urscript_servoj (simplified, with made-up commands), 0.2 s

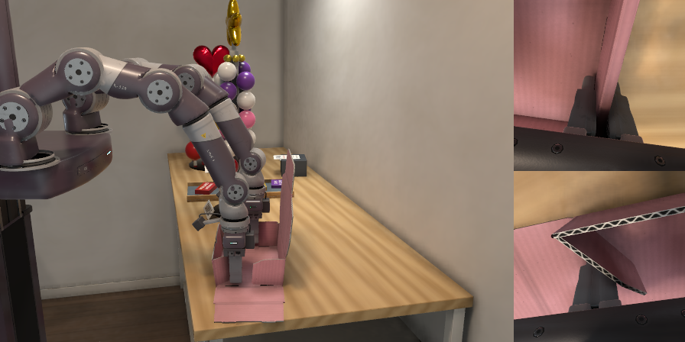R joints -9 57 36 60 -1 27 9, 500 -121 22, 0 -1 -100, -1 100 -1, 0. L joints -10 70 12 66 0 31 11, 535 108 31, -1 0 -100, -3 100 0, 13. Torso joints 788. Base. Camera 584 -1220 572, -3 97 -25, 100 2 -1
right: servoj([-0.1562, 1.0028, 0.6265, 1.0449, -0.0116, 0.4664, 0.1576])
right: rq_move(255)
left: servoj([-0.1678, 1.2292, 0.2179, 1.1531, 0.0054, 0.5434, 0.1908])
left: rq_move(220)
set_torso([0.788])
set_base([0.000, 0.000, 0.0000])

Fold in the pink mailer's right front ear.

right: servoj([-0.2149, 0.9791, 0.6473, 1.0724, -0.0045, 0.4390, 0.2099])
right: rq_move(254)
left: servoj([-0.1685, 1.2317, 0.2161, 1.1498, 0.0069, 0.5472, 0.1927])
left: rq_move(233)
set_base([0.000, 0.000, 0.0005])
